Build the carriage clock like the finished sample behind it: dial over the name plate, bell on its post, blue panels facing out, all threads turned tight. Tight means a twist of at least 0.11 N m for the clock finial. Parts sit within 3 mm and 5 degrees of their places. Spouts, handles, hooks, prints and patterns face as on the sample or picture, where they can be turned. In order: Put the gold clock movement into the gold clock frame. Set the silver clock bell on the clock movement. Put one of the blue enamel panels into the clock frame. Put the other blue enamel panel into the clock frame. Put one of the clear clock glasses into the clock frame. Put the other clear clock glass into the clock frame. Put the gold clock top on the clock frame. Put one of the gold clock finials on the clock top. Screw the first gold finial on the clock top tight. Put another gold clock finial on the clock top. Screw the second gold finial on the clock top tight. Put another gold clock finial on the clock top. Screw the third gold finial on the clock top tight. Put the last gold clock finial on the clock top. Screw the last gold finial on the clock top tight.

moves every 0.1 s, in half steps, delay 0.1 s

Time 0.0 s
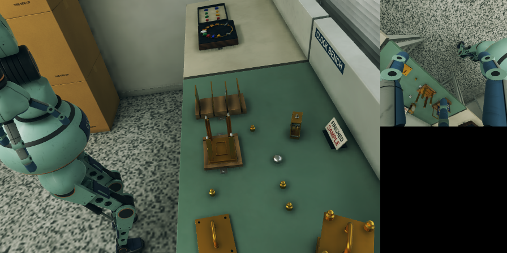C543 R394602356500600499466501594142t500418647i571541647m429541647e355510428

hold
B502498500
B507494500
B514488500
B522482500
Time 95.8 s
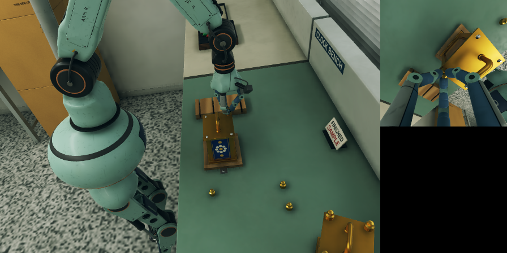C543 R506653425499600500401499483006t500490646i511506645m491505646e453523426

hold
R502502499t500511494i486492492m514492491
R502498499t500507496i490495495m509494494
R502496499t500499499i498499498m500500498
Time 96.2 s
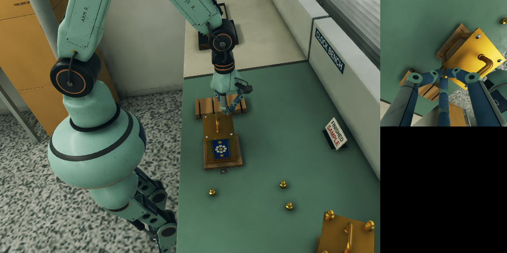C543 R506653425499600500401499484006t500490646i511506646m491505646e453523426

R500494500499492498500t500493501i504503501m494503501
R500492500500454500500t500492501i505503501m494504501
R500494500500412500500t500493501m494504501
R502498499500390500500t500497500m497502500
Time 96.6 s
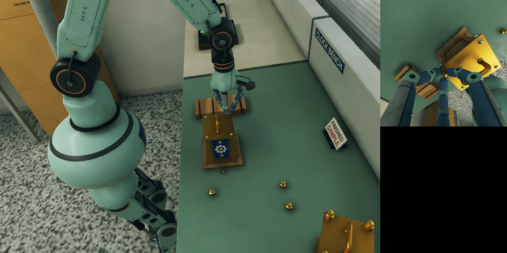C543 R506652425500600500413500452019t500482647i515509647m485508647e452522426

R500500500501388502500i501500500m499501500
R500500500501388502500t500501500
R500500500502386499500
R500500500502388499500
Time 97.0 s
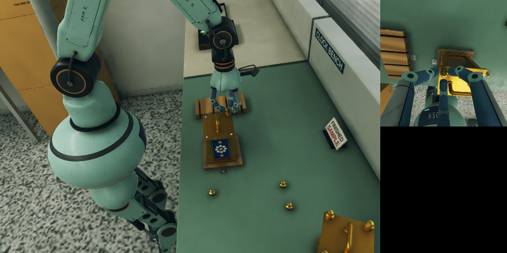C543 R507652425500600500477500403020t500482647i516509647m484509646e452522426

R500500500501386502500
R500502500501386502500
R500502500500386500500
R500500500500386500500
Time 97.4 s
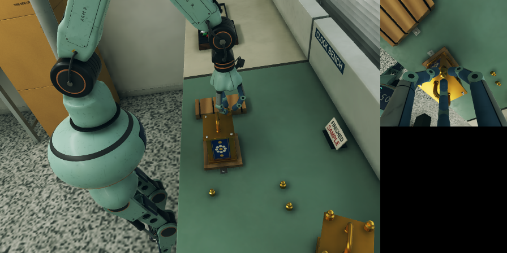C543 R507652425500600500558500418020t500482647i516509647m484509647e452522426

R500498500501388502500
R500500500501386502500
R500502500500386500500
R500500500500388500500
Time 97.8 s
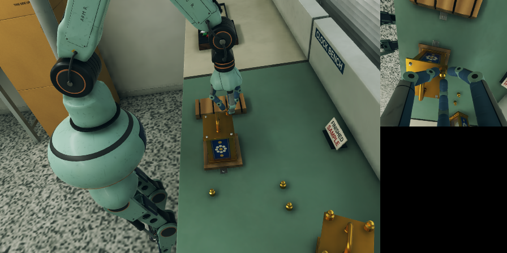C543 R507652425500600500599500488020t500482647i516509647m484509647e452522426

R500500500501386502500
R500500500501386502500
R500500500500386500500
R500500500500386500500
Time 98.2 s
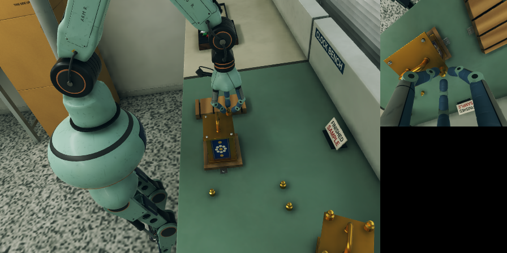C543 R507652425500600500575500566020t500482647i516509647m484509647e452522426

R500500500501386502500
R500500500501388502500
R500500500500388500500
R500500500500386500500
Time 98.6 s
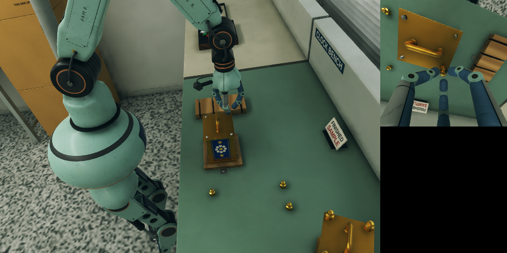C543 R507652425500600500500500600020t500482647i516509647m484509647e452522426

R498500501500388500500
R499504498500388500500
R499506498501386502500
R499506498501386502500
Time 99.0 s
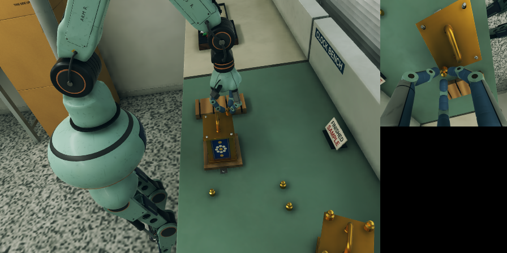C543 R506653425500600500426500567020t500482647i516509647m484509647e452522426

R499506498500394500500
R497504499500434500500
hold
R500500500
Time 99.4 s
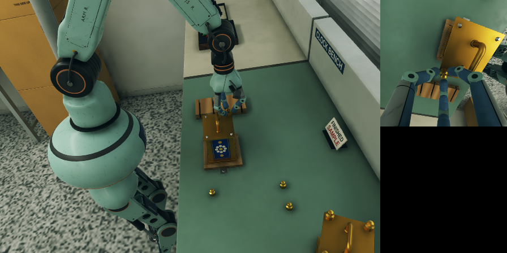C543 R506653425500600500402500522020t500482647i516509646m484509647e452523426

hold
Rt500505500i496498500m504498500
hold
Rt500505500i496498500m504497500
Rt500505500i495498500m504497500
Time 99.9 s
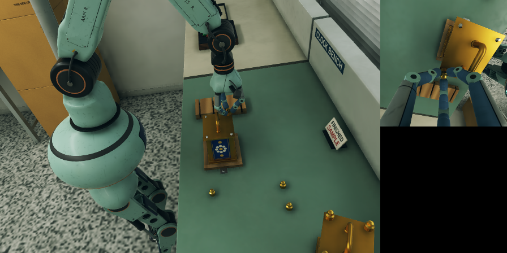C543 R506653425500600500403500522013t500486647i513507647m487508647e452523426

Rt500500499i499500500m504497500
Rt500503498i496498498m504498498
R500502500500506500500t500506496i493495495m507496495
R500502500500542500500
R500500500500584500500i493495496m507496496
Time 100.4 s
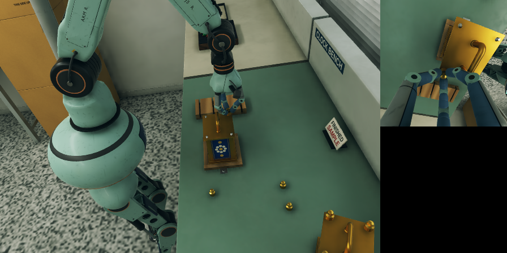C543 R506653425500600500404500528009t500487646i511506646m489507646e452523426

R500500500499602498500t500507497i492496496m507495496
R500500500499606498500t500508497i490496495m508494495
R500500500500606500500t500509496i489495494m509493494
R502500499500606500500i488494494m510492494
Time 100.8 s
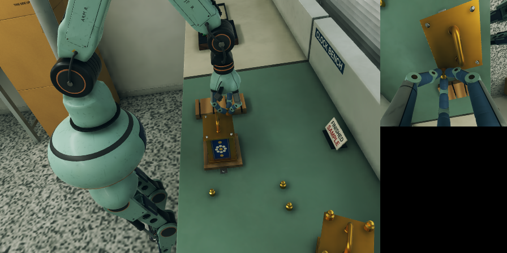C543 R506653425500600500448500585009t500488646i511506646m490507646e452523426

R500500500500606500500t500510495i487493493m511492493
R500500500499606498500t500510495i486493492m512491493
R500500500499606498500t500512494i485492491m513491492
R500500500500606500500m514490491
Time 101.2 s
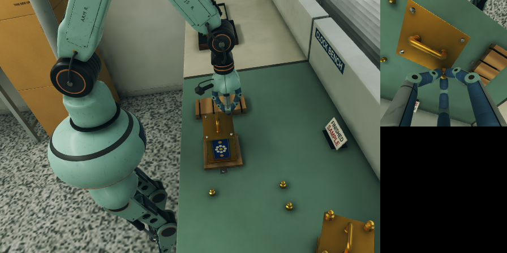C543 R506654425500600500524500597008t500488646i511506646m490507646e452523426

R500502500500606500500
R500502500500604500500
R500502500499606498500
R500502500499606498500
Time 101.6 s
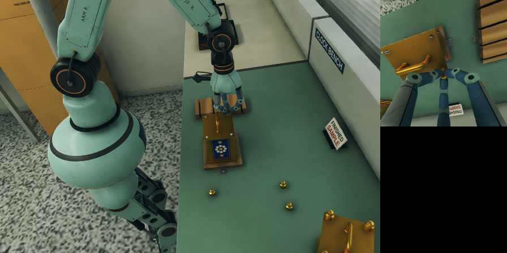C543 R506653425500600500586500551007t500488646i510505645m490506646e452523426

R500502500500604500500i487493492m513489491
R500502500500606500500
R500502500498604501500
R500502500498606501500
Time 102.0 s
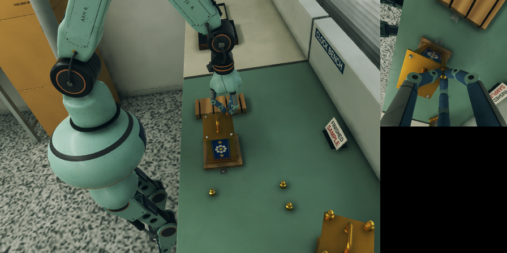C543 R506654425500600500597500476007t500488646i509505645m490506646e453523426

R500502500499606498500
R500502500499606498500
R500502500500606500500
R500502500500606500500
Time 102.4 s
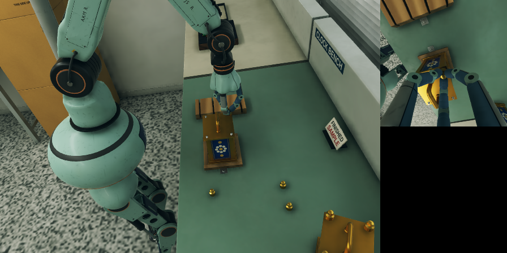C543 R506654425501600500551499414007t500488646i509505645m490506646e452523426

R500502500500606500500
R501502502500606500500
R501502502500606500500t500513493i488493493m512488491
R500502500500604500500
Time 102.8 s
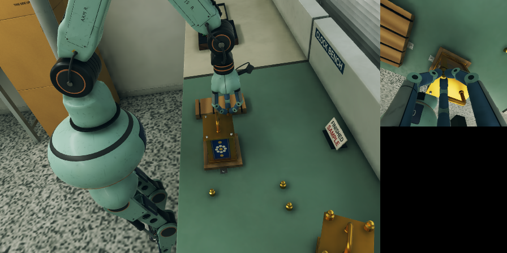C543 R506654425500600500476500403007t500488646i509505645m490506646e452523426

R500502500500606500500
R501502502500604500500
R501502502500606500500
R501502502500600500500
